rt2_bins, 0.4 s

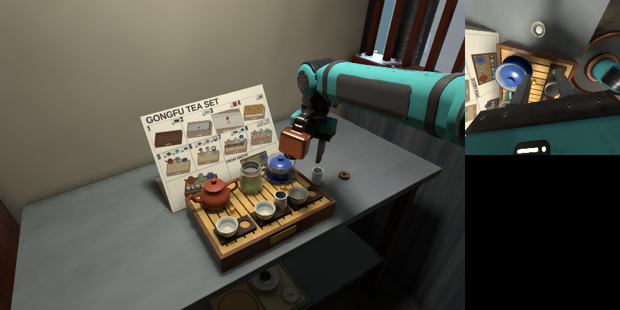R 593 -51 956, 0 1 -100, -87 -49 -1, 47. Camera 76 397 1425, 76 -32 -57, -42 -90 -6

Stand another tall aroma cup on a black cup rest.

0 146 88 87 128 128 162 147
